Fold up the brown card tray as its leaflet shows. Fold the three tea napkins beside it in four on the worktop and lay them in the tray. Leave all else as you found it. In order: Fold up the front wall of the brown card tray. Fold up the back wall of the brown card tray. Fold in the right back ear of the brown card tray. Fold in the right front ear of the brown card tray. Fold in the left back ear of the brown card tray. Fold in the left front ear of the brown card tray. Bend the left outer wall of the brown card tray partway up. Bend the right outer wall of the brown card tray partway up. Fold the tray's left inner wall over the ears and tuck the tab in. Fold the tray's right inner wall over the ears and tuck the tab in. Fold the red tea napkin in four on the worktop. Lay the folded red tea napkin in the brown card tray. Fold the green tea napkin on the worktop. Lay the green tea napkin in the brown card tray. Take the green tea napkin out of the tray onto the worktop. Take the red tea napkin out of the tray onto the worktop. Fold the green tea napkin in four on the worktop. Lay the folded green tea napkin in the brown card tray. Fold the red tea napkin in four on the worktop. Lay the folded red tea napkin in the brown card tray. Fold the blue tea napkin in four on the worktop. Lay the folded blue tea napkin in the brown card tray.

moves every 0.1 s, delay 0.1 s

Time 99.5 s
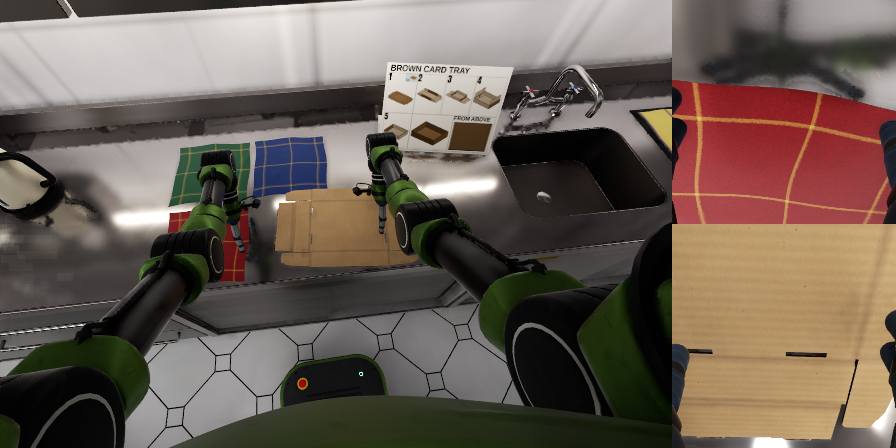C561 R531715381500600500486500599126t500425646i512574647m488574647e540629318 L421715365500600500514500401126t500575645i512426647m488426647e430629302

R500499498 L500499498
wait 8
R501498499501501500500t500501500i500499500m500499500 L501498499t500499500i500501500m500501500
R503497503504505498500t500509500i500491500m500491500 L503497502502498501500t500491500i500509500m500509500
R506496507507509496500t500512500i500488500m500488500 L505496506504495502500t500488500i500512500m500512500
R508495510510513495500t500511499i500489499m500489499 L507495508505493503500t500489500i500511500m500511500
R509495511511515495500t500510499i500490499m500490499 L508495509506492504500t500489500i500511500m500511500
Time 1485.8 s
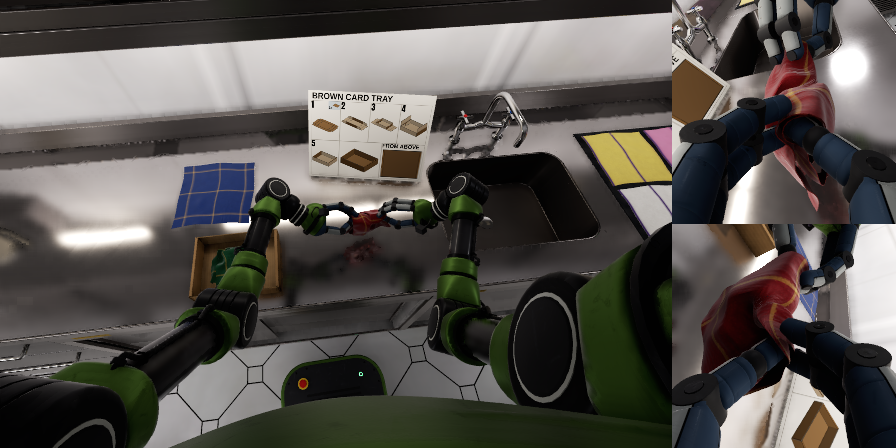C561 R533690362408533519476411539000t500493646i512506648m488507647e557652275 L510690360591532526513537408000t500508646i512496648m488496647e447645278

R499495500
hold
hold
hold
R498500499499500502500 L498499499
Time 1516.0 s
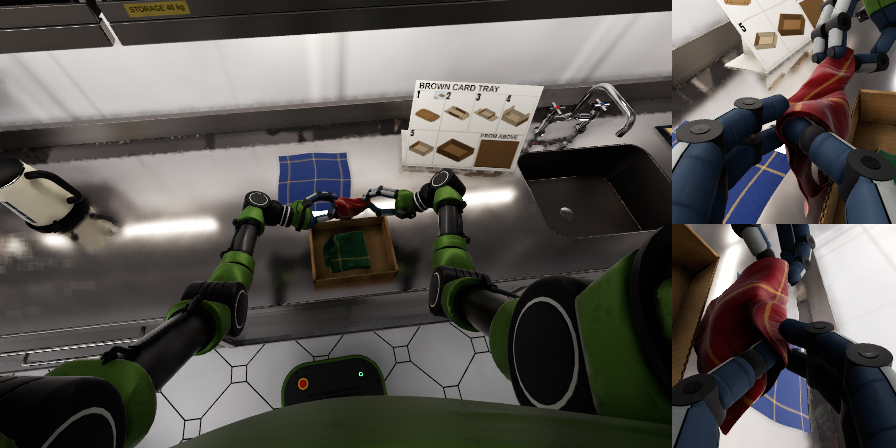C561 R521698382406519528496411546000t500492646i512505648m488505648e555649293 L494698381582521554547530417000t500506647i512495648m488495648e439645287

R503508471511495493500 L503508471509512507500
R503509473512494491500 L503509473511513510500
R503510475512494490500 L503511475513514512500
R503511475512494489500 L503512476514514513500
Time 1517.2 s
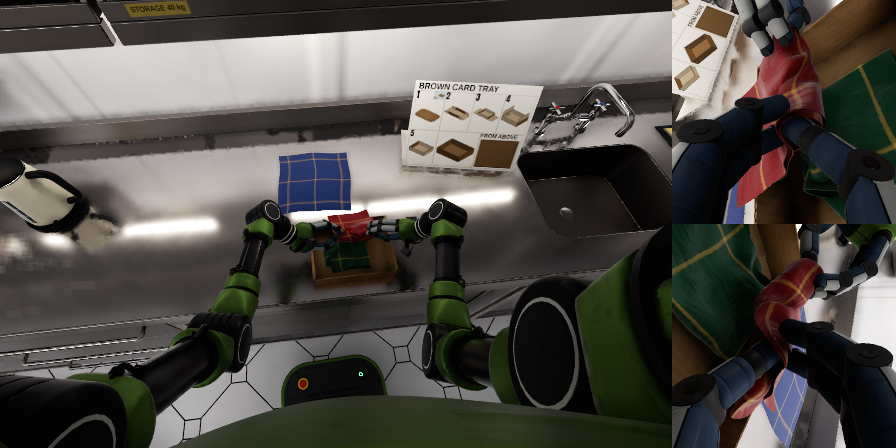C561 R524708360410540520461408509000t500492646i512505648m488505648e550656267 L497709359589536528493570429000t500506647i512495648m488495648e441651274

R501506485508495490500 L502506485517513512500
R501505486507495490500 L502506485516512512500
R500505487507495490500 L502505487516512511500
R500504488507496491500 L502505487515511511500
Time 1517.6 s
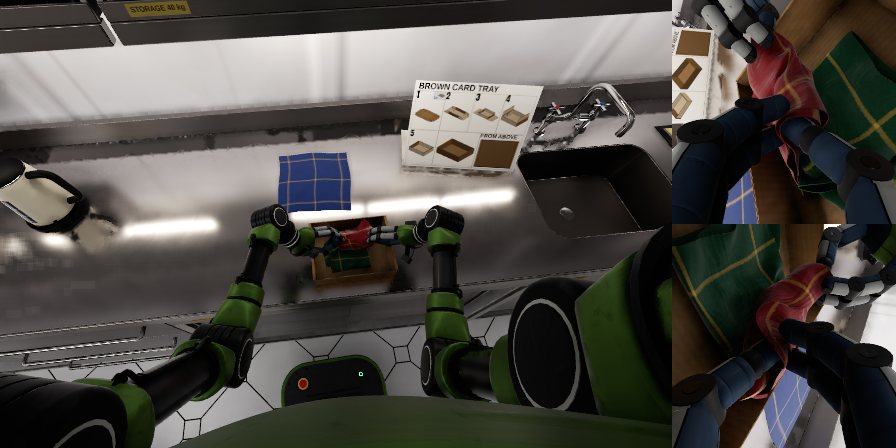C561 R524710356414548518451413499000t500492646i512505648m488505648e548656261 L498711355587543523475580445000t500506647i512495648m488495648e442653268

R500504488506496491500 L502505488514510510500
R501503489506496491500 L502504489512509510500
R500503489505496492500 L502504489510509509500
R501503490504496492500 L502504490509508509500
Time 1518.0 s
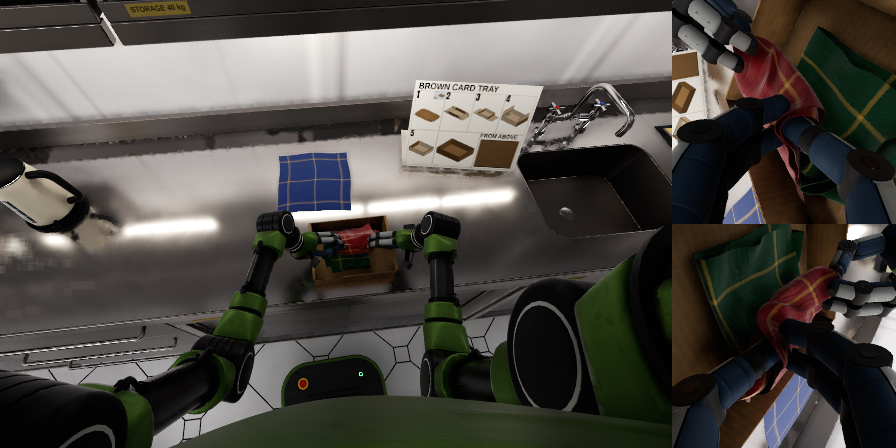C561 R524712353419556518442419491000t500492646i512505648m488505648e547657256 L498713351584550520460583462000t500506647i512495648m488495648e442654263

R500503491503496493500 L502504490508507509500
R500503492503496493500 L501503491508507508500
R500502492503497493500 L501502492507507508500
R500502492503497493500 L501503492507506507500
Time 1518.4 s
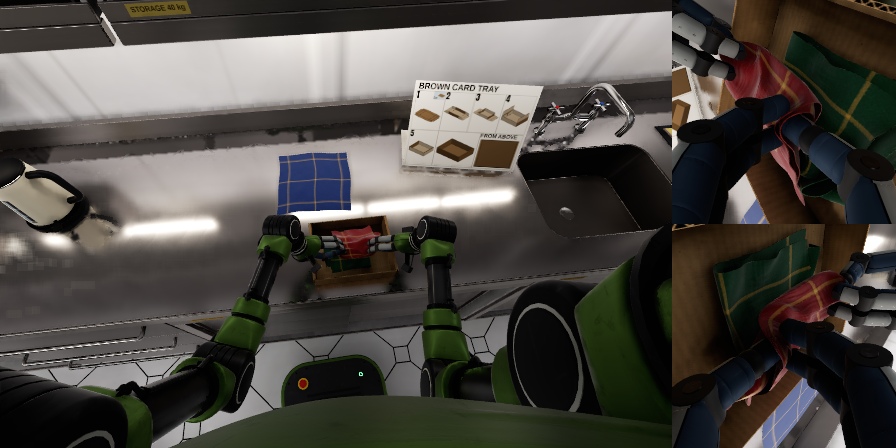C561 R525713350423561517437424485000t500492646i512506648m488505648e547656252 L499715349581556518450582473000t500506647i512495648m488495648e442655260

R500501492503497494500 L501503492506506507500
R500502492503497494500 L501503492506506507500
R500502493503497494500 L501502493506506507500
R501501493502497494500 L501502493506505506500
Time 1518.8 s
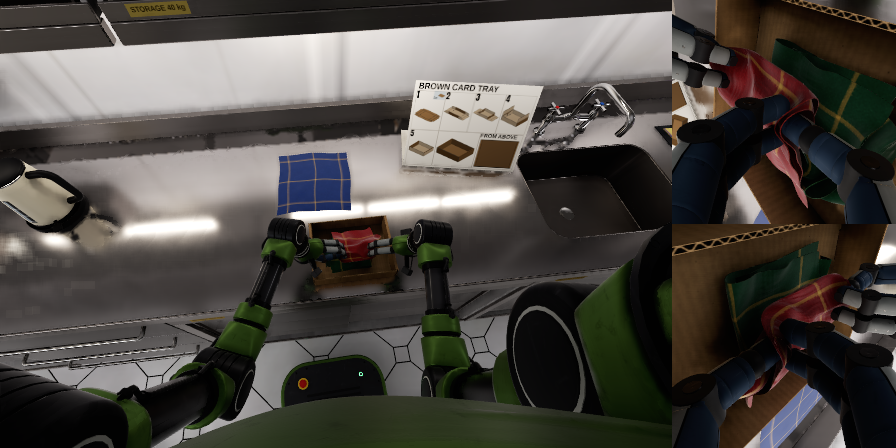C561 R525714348427566516432429481000t500492646i512506648m488505648e547656249 L499716346578561517442579483000t500506647i512495648m488495648e443655258

L501501495504503505500
hold
R500500498 L500499498501501501500
hold
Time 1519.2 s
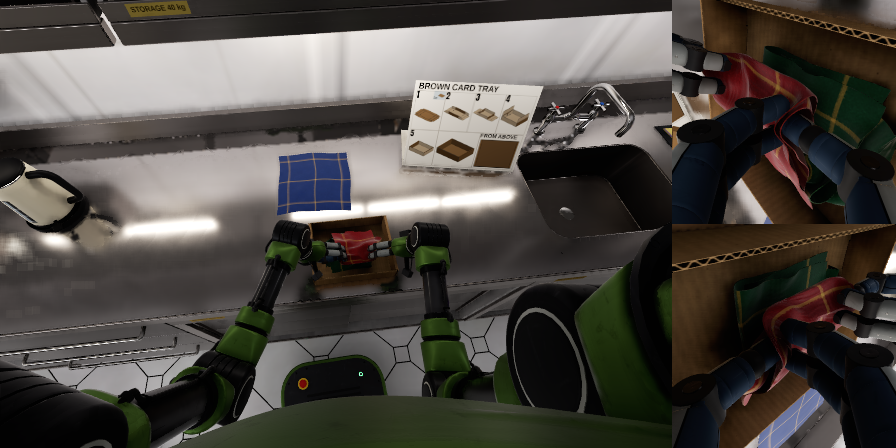C561 R525715346430569516429433478000t500492646i512506648m488505648e547656248 L500716345575564516437577489000t500506647i512495648m488495648e443655256

R500500499501500500500
hold
hold
hold
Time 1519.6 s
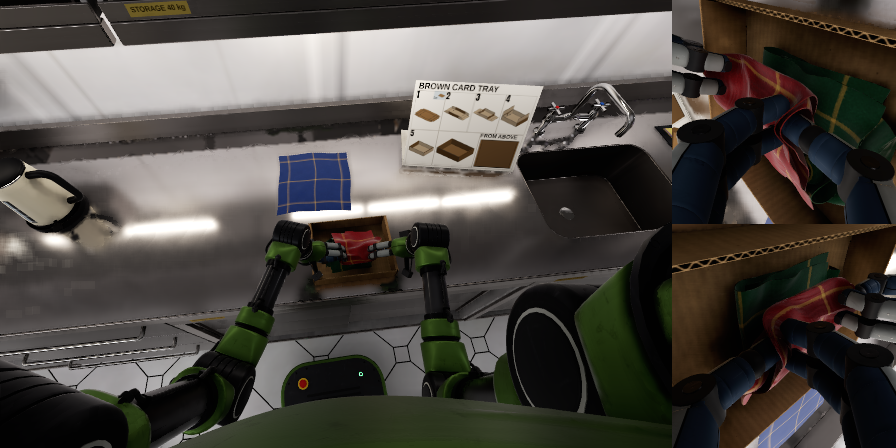C561 R525715346430569516429433478000t500492646i512506648m488505648e547656247 L500716345575564516437577490000t500506647i512495648m488495648e443655256

R500499498500500499500t500512495i500490496 L499499498500500502500m500510496
R500499498499500497500t500506497i500496497m500496497 L500499498499500503500t500495496i500504497m500504497
R499498497499500496500t500495498i500507498m500507498 L500498497499500505500t500507498i500493498m500493498
R499498497499500496500t500487499i500514499m500515499 L500497497499500505500t500515499i500485499m500485499
